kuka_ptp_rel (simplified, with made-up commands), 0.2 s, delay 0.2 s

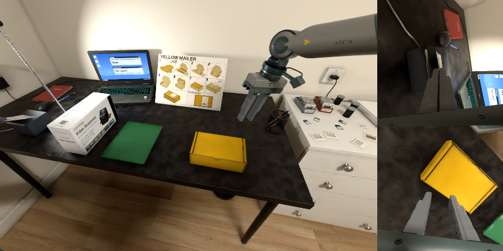R joints 121 23 -124 88 -51 64 18, 655 -90 195, 0 20 -98, -50 85 18, 34. L joints 142 108 -132 69 -80 34 -128, 503 938 126, 84 27 -46, 48 0 88, 0. Torso joints 565. Base. Head 12 40. Camera 137 21 559, 75 16 -64, 21 -98 0

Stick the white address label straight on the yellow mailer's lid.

L: PTP_REL {A1 -1.67, A2 1.60, A3 5.61, A4 9.65, A5 -8.02, A6 5.34, A7 10.44}
L: GRIP(2.5)
